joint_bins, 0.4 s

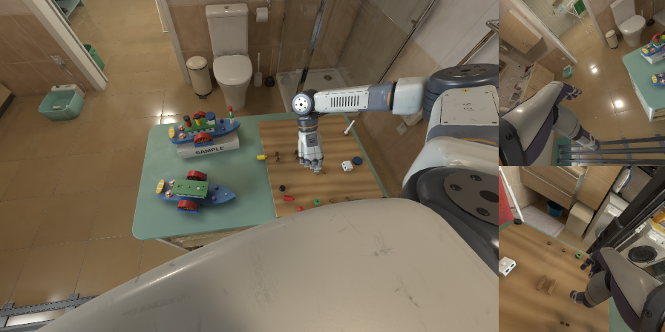R joints 72 63 -103 96 102 -92 -126, 352 -382 110, -6 -18 -98, -95 32 0, 32, tips 15 14 124, 15 79 125, 6 44 74, -10 40 66, -21 39 60. L joints -49 78 99 113 95 -103 11, 337 506 532, 0 0 -100, -100 0 0, 96, tips 15 12 123, 21 -106 124, 4 -106 125, -13 -107 122, -28 -104 102. Torso joints 873. Base. Head -23 60. Camera 111 -26 707, 46 -19 -87, -39 -92 0

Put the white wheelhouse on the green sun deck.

121 152 127 110 109 122 85 87 128 128 128 128 128 128 128 128 128 128 128 128 128 128 128 128 128 128 128 128 128 128 255 128 128 128 128 128 128 128 128 128 128 128 128 128 128 128 128 128 128 128 128 128
